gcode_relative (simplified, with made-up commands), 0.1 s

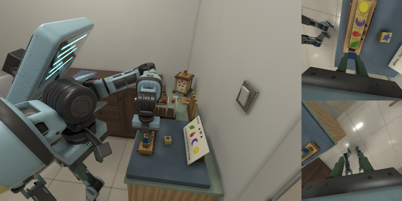R 404 -59 261, 0 0 -100, 0 -100 0, 46. L 431 209 120, 1 -1 -100, 94 34 0, 23. Base. Camera 632 -199 617, -35 77 -53, 90 44 4

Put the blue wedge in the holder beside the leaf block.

T2 G91 G1 X-0.4 Y0.4 Z-3.4 A0.0 B0.0 C0.0 S17.1
